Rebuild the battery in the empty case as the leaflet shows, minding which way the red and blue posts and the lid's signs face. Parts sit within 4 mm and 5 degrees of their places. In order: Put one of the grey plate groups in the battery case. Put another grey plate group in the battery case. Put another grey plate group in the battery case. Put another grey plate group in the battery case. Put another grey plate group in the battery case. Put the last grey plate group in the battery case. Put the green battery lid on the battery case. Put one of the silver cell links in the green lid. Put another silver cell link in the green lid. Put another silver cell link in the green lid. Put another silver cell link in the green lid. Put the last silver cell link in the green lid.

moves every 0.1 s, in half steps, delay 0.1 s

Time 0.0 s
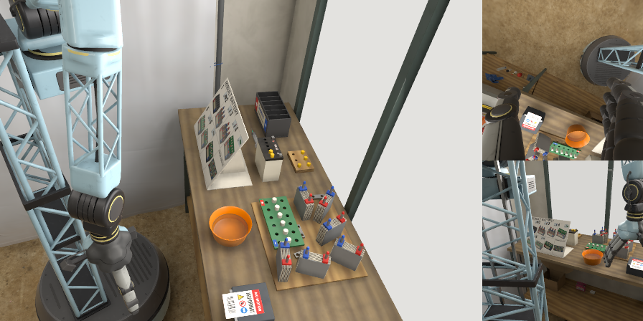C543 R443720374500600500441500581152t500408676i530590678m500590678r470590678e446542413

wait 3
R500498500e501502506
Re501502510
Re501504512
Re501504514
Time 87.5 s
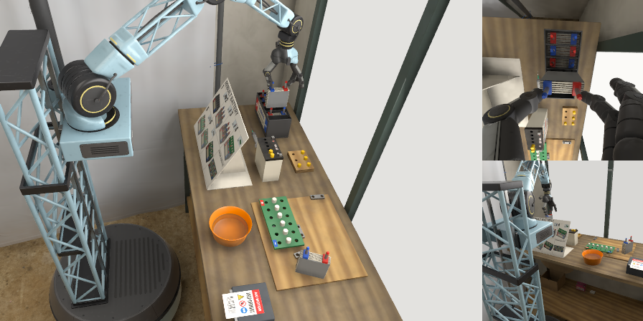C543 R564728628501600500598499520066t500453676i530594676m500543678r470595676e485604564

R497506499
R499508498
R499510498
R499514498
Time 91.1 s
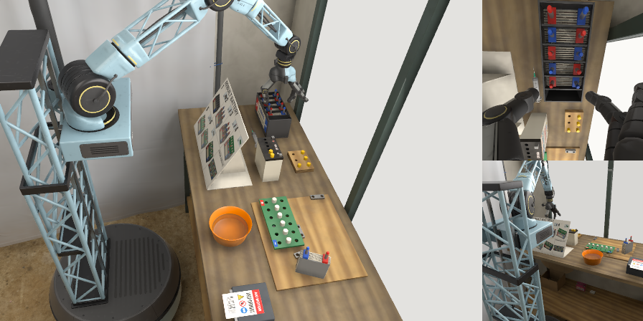C543 R565745617502600501598498518088t500443676i530625657m500554678r470622659e488607561

R512492373499508503500
R514490373498508501500
R514492373498508501500
R514494373500508500500
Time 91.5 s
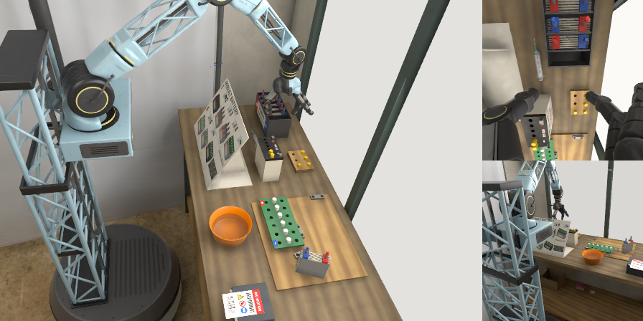C543 R567743591501600501599499512088t500443676i530625657m500554678r470622659e490598548

R514496373500508500500
R514498373499508503500
R514498373499508503500
R514500373498508501500
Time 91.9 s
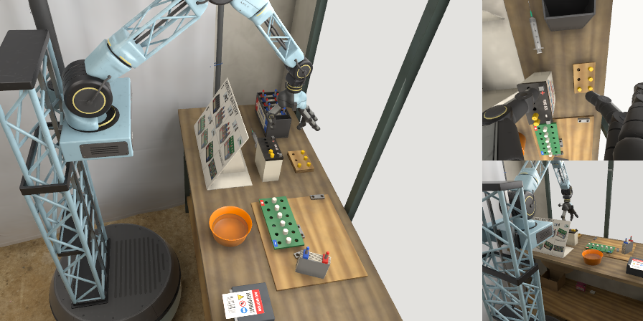C543 R570742564501600501600499507088t500443676i530625657m500554678r470622659e492592534

R514500373500508500500
R514498375500508500500
R514498373500508500500
R514500373500508500500e509496427
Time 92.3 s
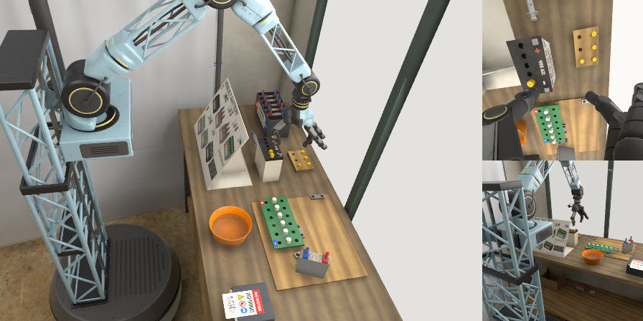C543 R573742537501600501600499501088t500443676i530625657m500554678r470622659e494589519

R512502373498508501500e509500427
R514502373498508501500e508504432
R514500373500508500500e507506434
R514500373500508500500e507506432
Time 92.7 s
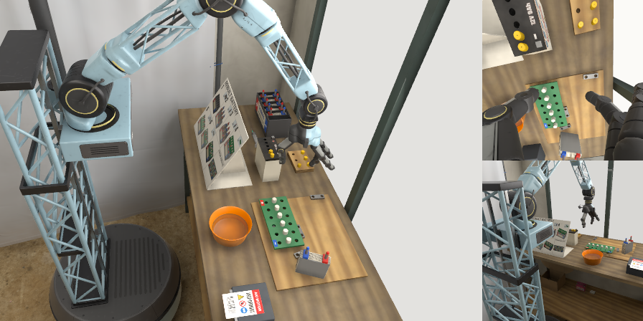C543 R575742510501600500600499495088t500443676i530625657m500554678r470622659e496589504

R514500373500508500500e507510432
R514502373500508500500
R514500373500508500500
R512500373498508501500
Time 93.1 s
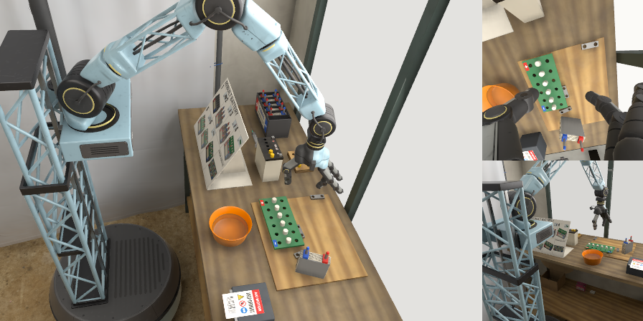C543 R578742483500600501599500489088t500443676i530625657m500554678r470622659e497591489

R514502375498508501500
R514502375500508500500
R514500373499508498500
R513502375499508498500
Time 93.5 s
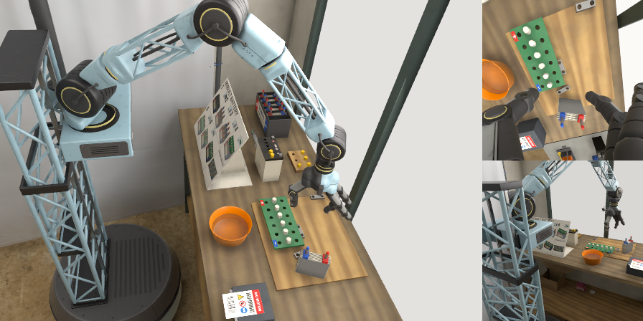C543 R581743457500600501599500484088t500443676i530625657m500554678r470622659e498596476

R513502382500506500500
R510506399498506501500
R509512421
R505518454499502498500
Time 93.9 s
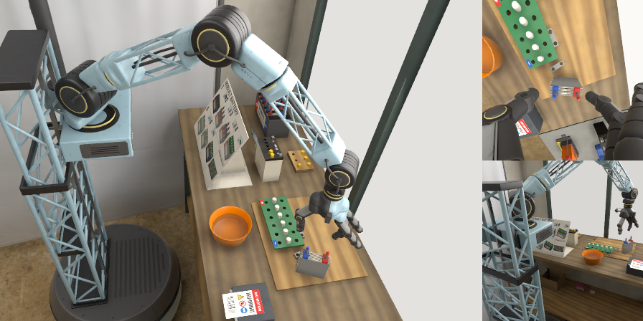C543 R584743432500600501598500479088t500443676i530625657m500554678r470622659e499602463

R503518478499502498500
R499512492
R499504498
hold
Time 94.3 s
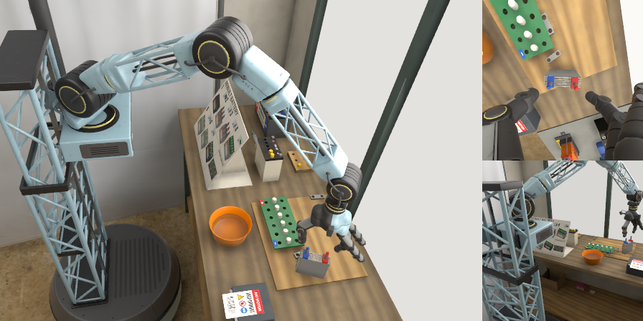C543 R584747425500600500597500477088t500443676i530625657m500554678r470622659e500606459

hold
hold
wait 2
R500506500
R502514499t500501500m500498500r500503497
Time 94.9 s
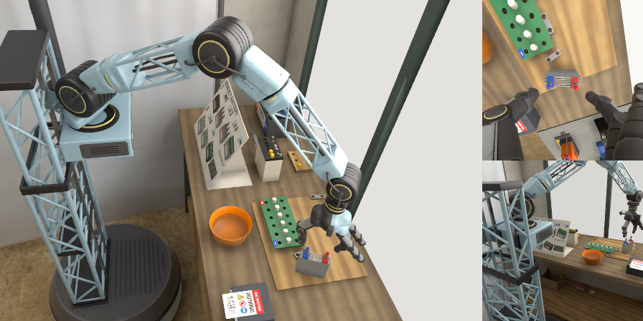C543 R584747425500600500597500477088t500443676i530625657m500554678r470622659e500606459

R503524497t500499500m500499500
R503530497t500506500i500498502m500490500r500501499
R501532497t500501500i500500499m500499500r500503497
R502530499i500500499m500499500
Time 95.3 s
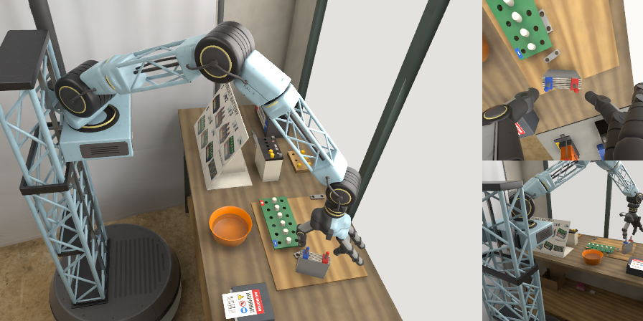C543 R585751424500600500597500477085t500444676i530624657m500552678r470621660e502609459

R502522499t500501500i500501499r500505496
R500516500
Rt500502500
Rr500501499
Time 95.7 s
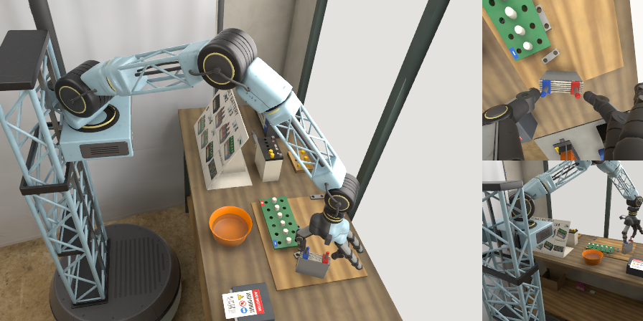C543 R585756424500600500597500477082t500445676i530625657m500551678r470624658e503613458

Rm500498500
Rt500504500m500495500
Rt500508500m500492500
Rt500511500m500489500
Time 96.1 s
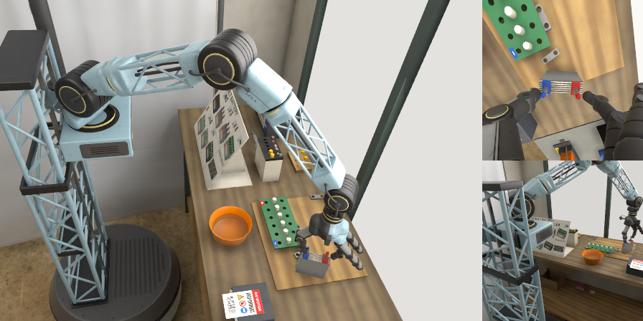C543 R585757424500600500597500477077t500448676i530625657m500548678r470625657e503613458

Rt500502500m500497500
Rt500509499i500495504m500487498r500496503
Rt500518497i500493506m500473493r500493506
Rt500525495i500493506m500465490r500493506
Ri500492506m500467490r500492506
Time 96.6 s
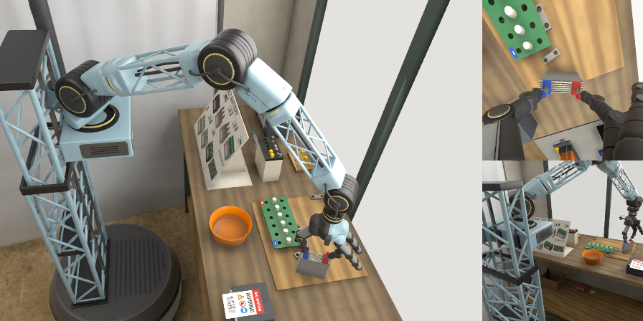C543 R585757424500600500597500477068t500451676i530621660m500542678r470621660e503613458

Rt500528494i500492506m500463489r500492506
Ri500492506r500492506
Ri500492505r500492505
Ri500492505r500492505
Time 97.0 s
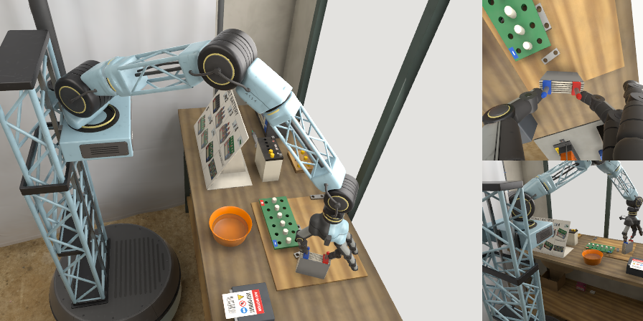C543 R585757424500600500597500477066t500452676i530612667m500541678r470612667e503613458

Ri500492505r500492505
R501492502i500492504r500492504
R499480504
R499462515
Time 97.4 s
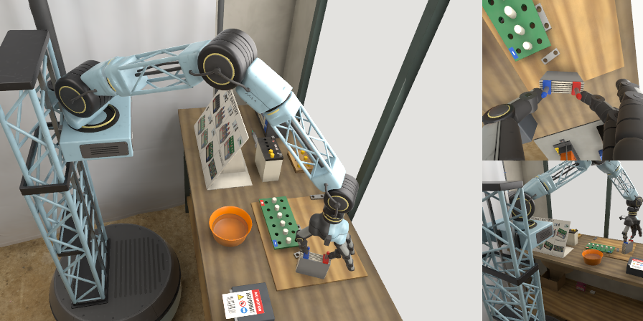C543 R585756424500600500597500477066t500452676i530602673m500542678r470602673e503613458

R496444531500498500500i500495502m500462488r500495502
R493428555500496500500
R492424575501494502500
R490428596501494502500
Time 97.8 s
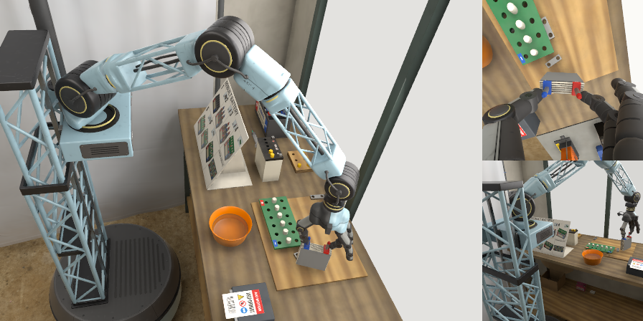C543 R585747431501600500598499478066t500452676i530596676m500542678r470596676e500605462

R487440612500492500500
R488448620500492500500
R487454623501492502500
R487458623501492502500
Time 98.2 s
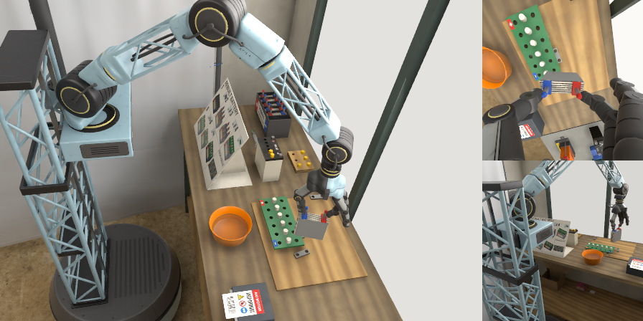C543 R582735453501600500599499484066t500452676i530595676m500542678r470595676e495592475

R487460623501492502500
R487458623500492500500
R487458625502490499500
R486458625502490499500
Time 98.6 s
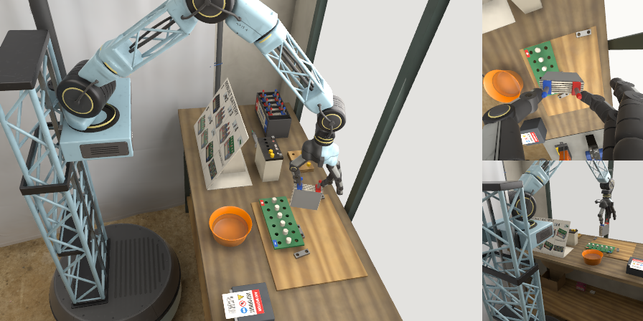C543 R580727479501600500599499489066t500452676i530595676m500542678r470595676e491584489

R487460623501492502500
R487460623501492502500
R487464625500492500500
R487466625500492500500
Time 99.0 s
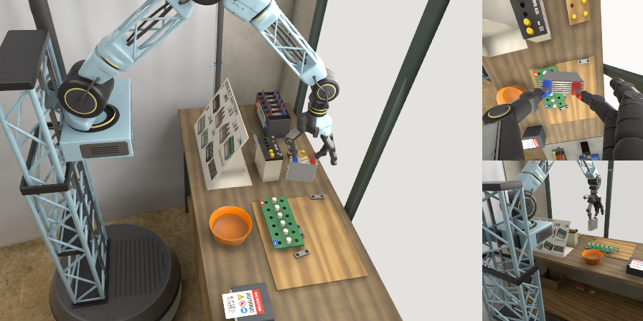C543 R577720505501600500600499496066t500452676i530595676m500542678r470595676e486579501

R486472625500490500500
R486480627500490500500
R486486627502492499500
R486490627503492501500
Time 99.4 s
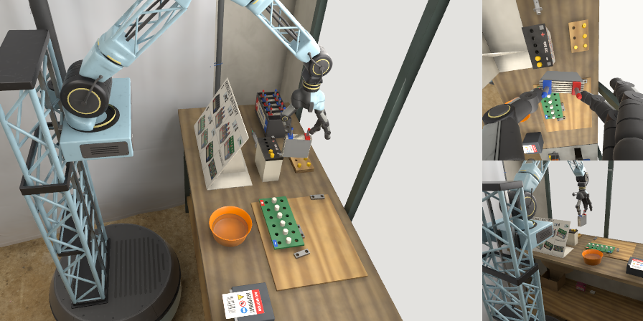C543 R575715532501600499600499503066t500452676i530595676m500542678r470595676e483577514

R486494627503490501500
R489496628500490500500
R487494629500492500500e502518554
R487494629501492497500e503520554
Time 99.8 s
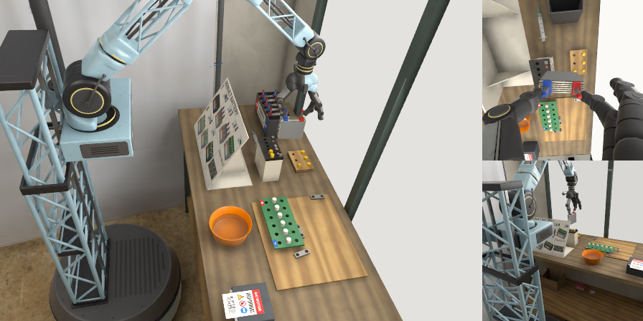C543 R572715559500600500600500509066t500452676i530595676m500542678r470595676e483579526

R486498625502492499500
R487500625502490499500
R489504622500490500500
R491510609500492500500
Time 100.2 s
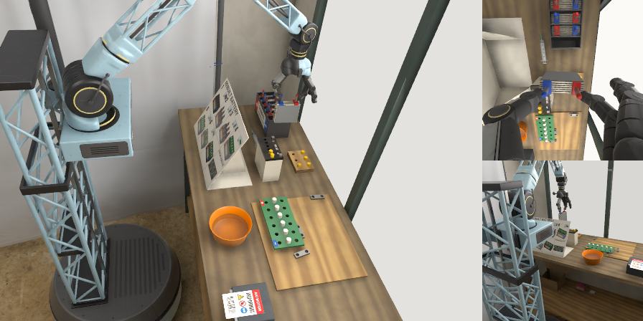C543 R570715586501600500599499515066t500452676i530595676m500542678r470595676e484585538

R493516591501494497500
R495524567501496497500
R498528545
R500532523
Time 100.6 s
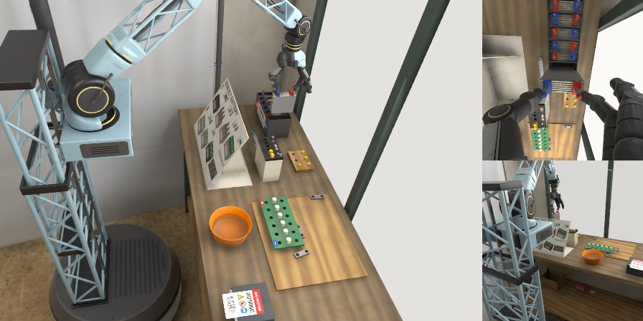C543 R568720606501600500598499520066t500452676i530595676m500542678r470595676e485593549

R499528509502498499500
R498520501
R499510498
hold
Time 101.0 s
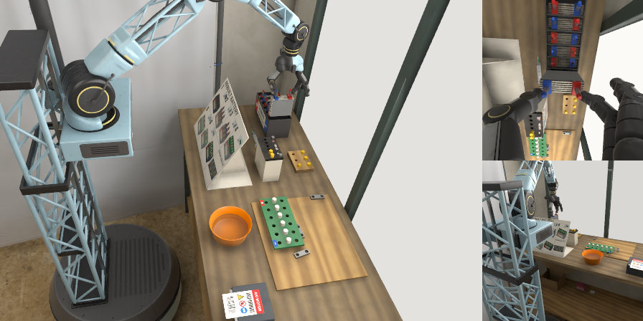C543 R568727610501600500598499521066t500452676i530595676m500542678r470595676e487597552

hold
hold
hold
hold
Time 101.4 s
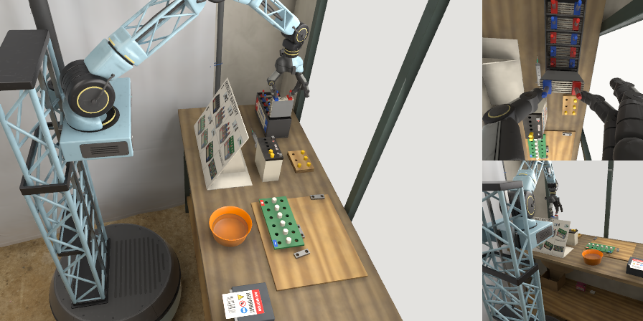C543 R568728610501600500598498521066t500452676i530595676m500542678r470595676e487597552

hold
hold
R499498498
R499502498
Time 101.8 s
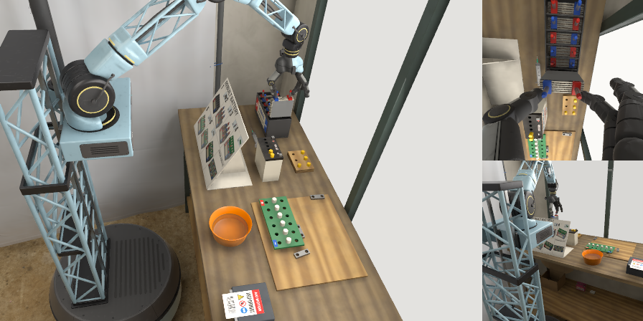C543 R568728610501600500598498521066t500452676i530595676m500542678r470595676e487597552

R499506498
R500508500
R500512500
R499516498
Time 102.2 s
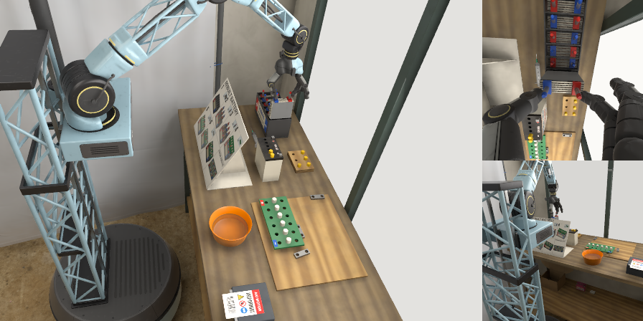C543 R568730610501600500598499521066t500452676i530595676m500542678r470595676e488599552

R499524498
R499534498
R500550500
R500562500
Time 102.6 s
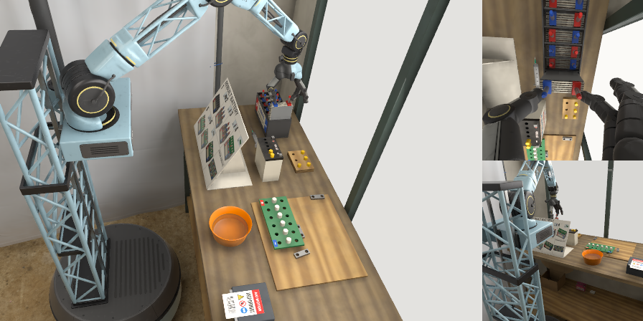C543 R568737610501600500598499521066t500452676i530595676m500542678r470595676e490602554

R500564500
R499558498
R497544499
R497532499
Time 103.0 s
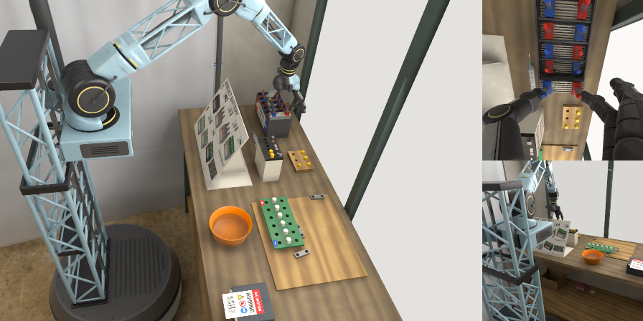C543 R568751610501600500598499521066t500452676i530595676m500542678r470595676e494610556

R500518500
R499516498t500520496m500471492
Rt500507499m500490498
R497498499t500499500m500500501
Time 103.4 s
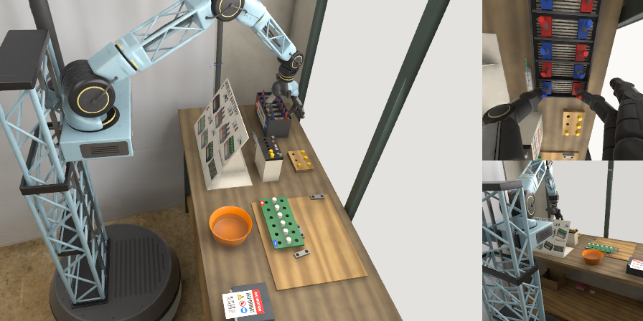C543 R568757610501600500598499521066t500452676i530595676m500542678r470595676e495614557

Rm500501500
Rt500499500
Rt500499500
Rt500497500m500501500
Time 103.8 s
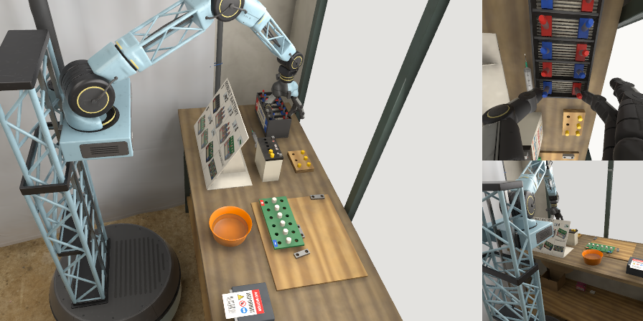C543 R568757610502600500598498521071t500451676i530595676m500545679r470595676e495614557

Rt500492500i500510495m500507500r500510495
Rt500490500i500519489m500512499r500519489
Rt500494500i500520488m500509499r500520488
Rt500499500i500519488m500504500r500518488
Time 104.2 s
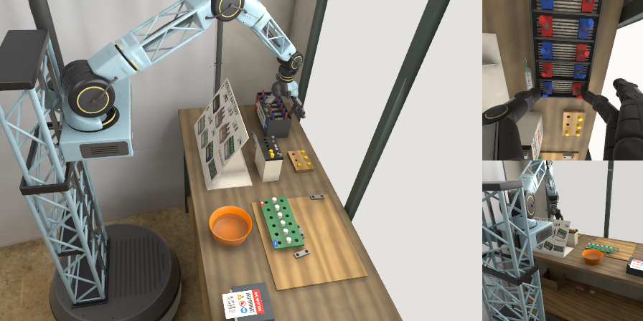C543 R568757610502600500598498521083t500445676i530603672m500551678r470603672e495614557

Rt500501500i500513491r500512491
Ri500508494r500508494
R500498500i500504497r500504496
R500490500r500502498
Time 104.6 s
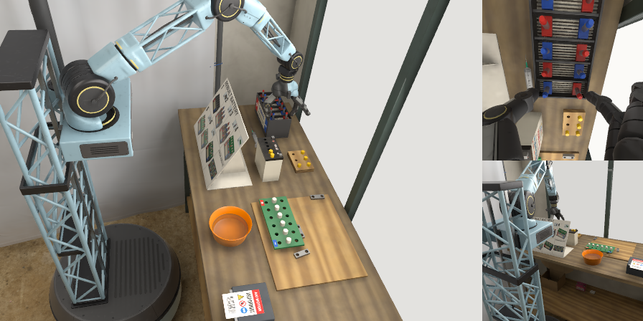C543 R568757610502600500598498521089t500443676i530623659m500555678r470622659e495614557

R500480500499500503500
R500476500i500501499r500503497
R502478499r500503497
R499486498i500502498r500503497
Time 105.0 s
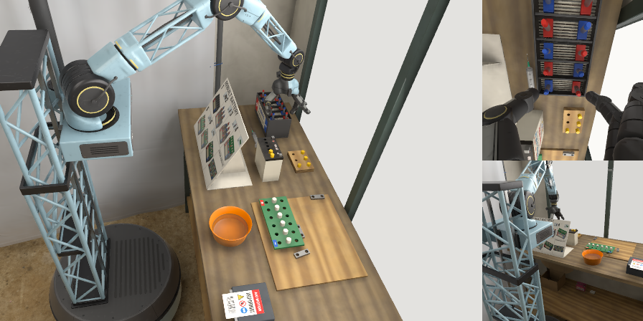C543 R568754610501600500598500521089t500443676i530623658m500555678r470620661e495612557

R499494498
Rr500503497
Rr500506494
Rr500505496
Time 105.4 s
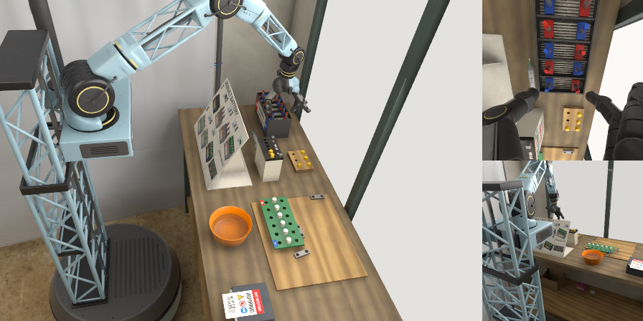C543 R568752610500600500598500521089t500443676i530623659m500555678r470618663e494611557

Rt500495501i500498501m500505501r500501499
Rt500487503i500487509m500513502r500490507
Rt500472502i500476515m500528501r500483511
Rt500468498i500480512m500529499r500480511
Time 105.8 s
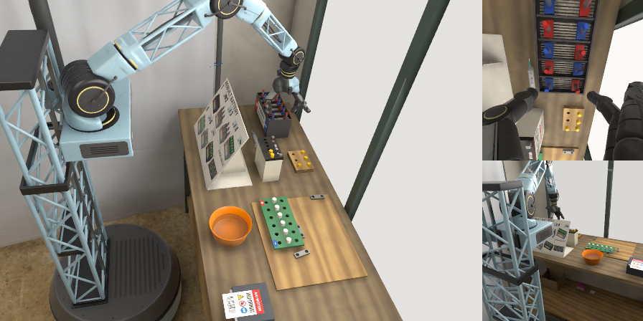C543 R568752610500600500598500521099t500438677i530616664m500560680r470615665e494611557

Rt500478498i500487507r500488506
Rt500489498i500491504m500510498r500494502
Rt500496499i500493502r500495501
hold
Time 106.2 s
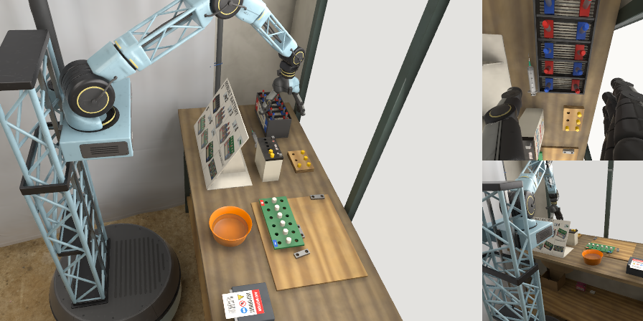C543 R568752610500600500598500521152t500409677i530595677m500589679r470595677e494611557

Rt500501499i500497500m500498500r500495501
R499494492t500505499i500495500m500494500r500494500
R498488482t500508500i500492500m500492500r500492500
R498480456t500509500i500490500m500491500r500490500
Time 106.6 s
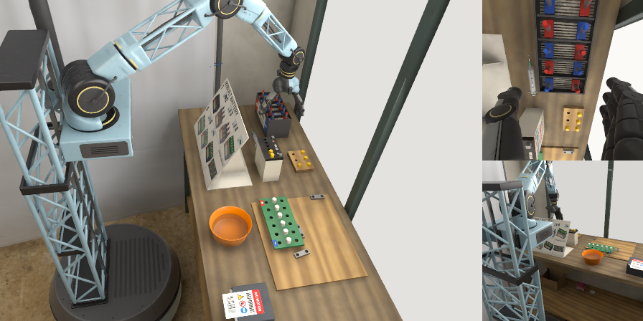C543 R568752609500600500598500521152t500410676i530588678m500588679r470588678e494611556

R498476431t500510500i500490500m500490500r500490500
R496478402t500501501i500500501m500499500r500499500
R494480382t500508502i500497501m500497501r500497501
R493484374t500497499i500498499m500499499r500498499
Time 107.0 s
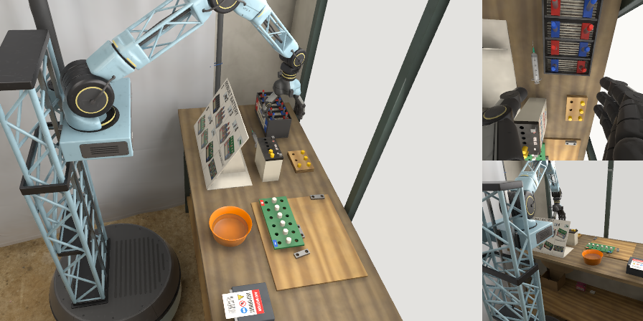C543 R568748595501600500598499521134t500420677i530578679m500577679r470577678e493603548

R492488372t500502498i500498499
R492494372t500501498i500498499m500498499r500498499
R494496371t500506501i500497501m500498501r500497501
R494498371t500516503i500491502m500492502r500492502
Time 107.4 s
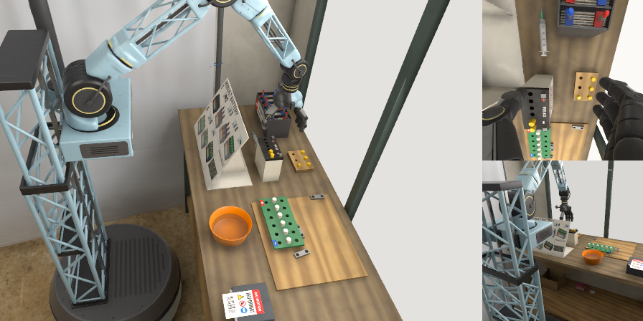C543 R566745569501600500598499521131t500421676i530576678m500575678r470574678e493593533

R494500371t500501500i500500499m500499500r500501500e505478420
R495500373t500503500i500499500m500498500r500499500e505482420
R493504374t500493498i500504499m500504499r500504499e502486425
R493514380e505496433
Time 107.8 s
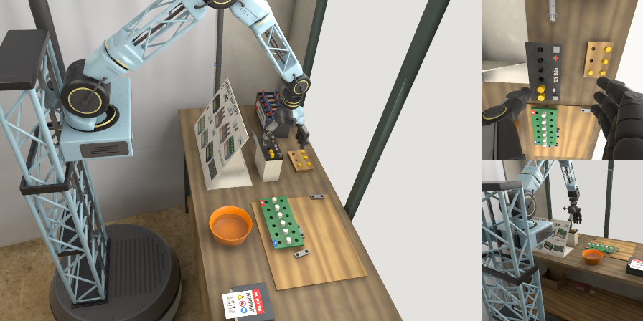C543 R565745541501600500598499521121t500428677i530572679m500572679r470572679e493588517

R492524384e510504435
R494538384e517514437
R494550384501502502500r500501500e522524435
R494556384e524532433
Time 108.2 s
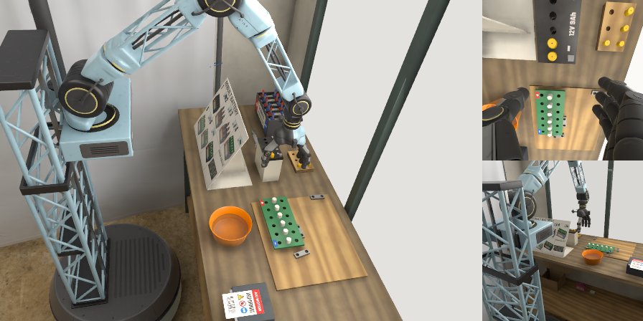C543 R563750516500600500598500521127t500424676i530574678m500574678r470574678e495588502

R495556386500500500500e521534432
R494554390e519534432
R493554399e519536437
R496554421e519538449
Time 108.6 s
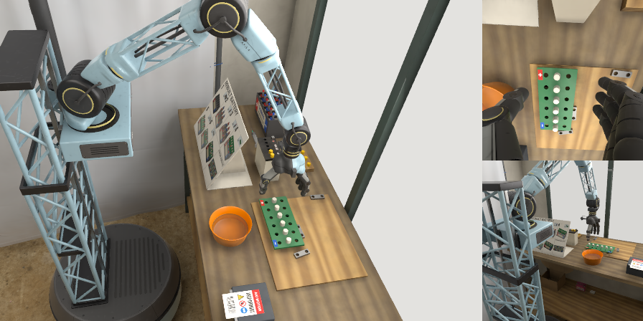C543 R562762492500600501598500521128t500423676i530574678m500574678r470574678e500595488

R497550446
R497540473
R498528488
R499514498
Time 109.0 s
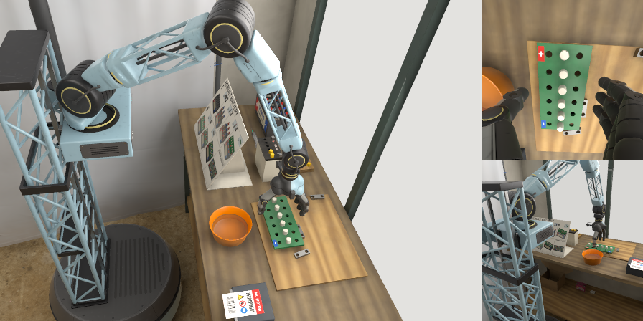C543 R561772479500600501598500521128t500423676i530574678m500574678r470574678e504603479

hold
hold
hold
hold
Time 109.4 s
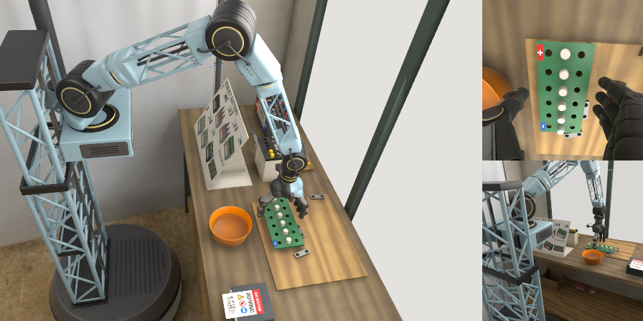C543 R561774479500600500598500521128t500423676i530574678m500574678r470574678e504604479

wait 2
R502508499
R503518497t500502500i500499500m500499500r500499500
R503528497t500501500i500501500m500501500r500501500
R502534499t500505501i500499500m500499500r500498500
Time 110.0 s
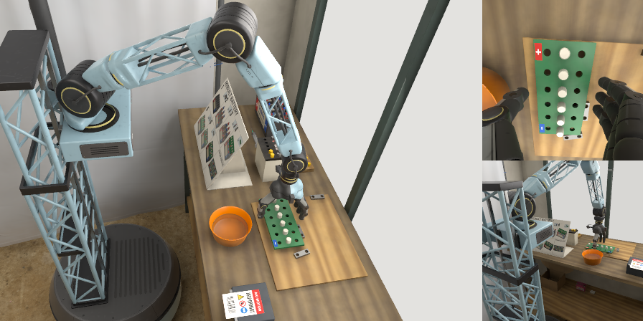C543 R561777479500600500598500521127t500424676i530574678m500574678r470574678e505606479

R500530500t500501500r500499500
R500522500i500501500m500501500r500501500
R499510498t500505500i500498500m500498500r500497500
Rt500511501i500494501m500494501r500494501
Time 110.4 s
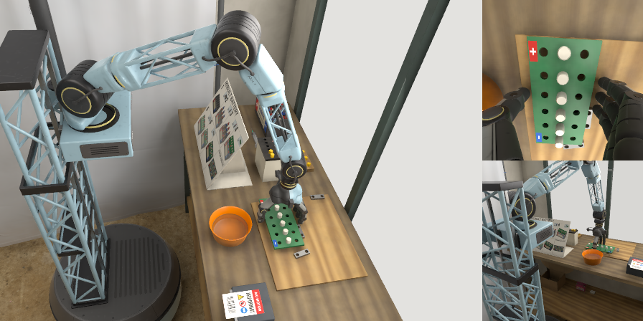C543 R562782479500600500598500521125t500426676i530574678m500574678r470574678e508611479

Rt500515501i500492501m500492501r500491501
Rt500510501r500494501
Rt500508500i500496500m500496500r500495500
Rt500508500i500495500m500496500r500496500
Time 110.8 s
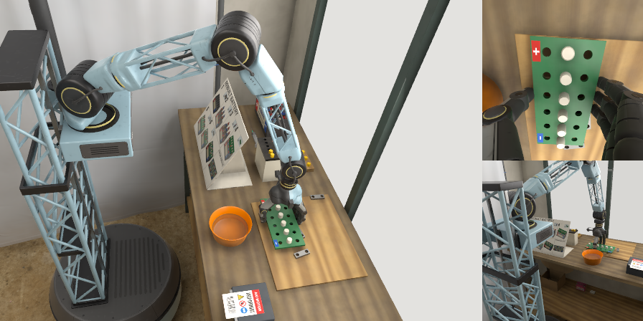C543 R562782479500600500598500521109t500436677i530568679m500568679r470568679e508611479

Rt500510500i500493500m500494500r500494500
Rt500511500i500492500m500493500r500493500
Rt500511500i500491500m500492500r500492500
Rt500512500
R501498502
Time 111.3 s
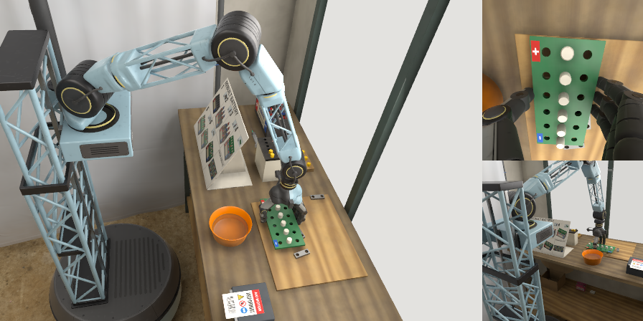C543 R562782479500600500598500521107t500436677i530566679m500566679r470566678e508611479

R499486504t500514499
R501470508
R499442522
R498420539
